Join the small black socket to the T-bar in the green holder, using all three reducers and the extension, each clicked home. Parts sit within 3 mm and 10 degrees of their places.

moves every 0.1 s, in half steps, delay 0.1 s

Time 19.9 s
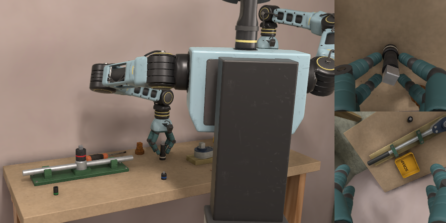C513 R602552670500600500400500498112t519434631i519566631m481566631r481434631e645509608 L499635651500600500409500459021t518518631i519481631m481480631r481519631e450555596

Lt500495500i500506500m500504500r500495500
Lt500495500i500501499m500504500r500495500
Lt500500499i500500499m500504500r500495500
Lt500501499m500504500
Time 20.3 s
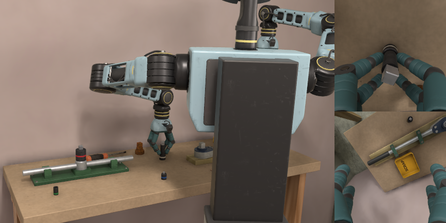C513 R602552670500600500400500498112t519434631i519566631m481566631r481434631e645509608 L499635651500600500409500459016t518515632i519483632m481485631r481513631e450555596

Lm500504500
Lt500499500i500502500m500501500
Lt500486495i500520492m500517492r500481491
Lt500475487i500536478m500532479r500466477
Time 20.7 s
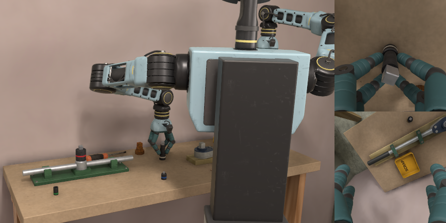C513 R602552670500600500400500498112t519434631i519566631m481566631r481434631e645509608 L499635651500600500409500459016t518516631i519483631m481488631r481510631e450555596

Lt500468480i500544465m500539467r500461465
Lt500470481m500535470r500465468
Li500544465m500536470r500465469
Lt500471482
L501486499
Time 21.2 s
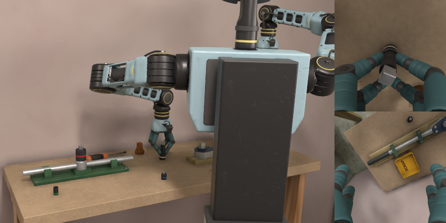C513 R602552670500600500400500498112t519434631i519566631m481566631r481434631e645509608 L499635651500600500409500459011t518512629i519485631m481494628r481503628e450555596

L501468499
L493440496500498500500e488472495
L480412492500496500500
L451396485501492499500
